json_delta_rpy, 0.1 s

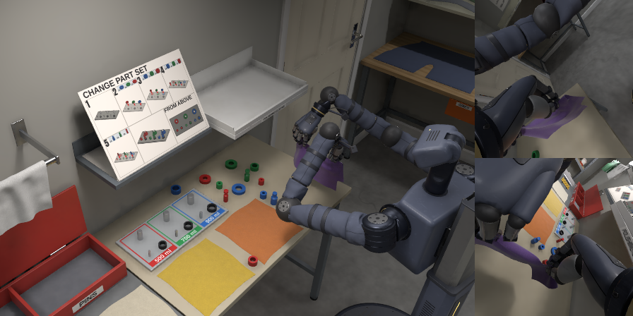R 608 46 232, 19 4 -98, -19 98 0, 0, tips 15 31 124, 21 44 124, 4 44 124, -12 47 121, -28 49 109. L 463 4 224, 12 0 -99, -19 98 -2, 0, tips 15 -48 123, 22 -55 126, 4 -43 123, -12 -47 122, -28 -49 109. Base. Camera -516 1280 1431, 62 -49 -62, -60 -80 4

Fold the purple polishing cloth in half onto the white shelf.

{"right": {"position": {"x": -0.8, "y": 0.2, "z": 8.5}}, "left": {"position": {"x": 0.2, "y": -0.2, "z": 8.4}}}
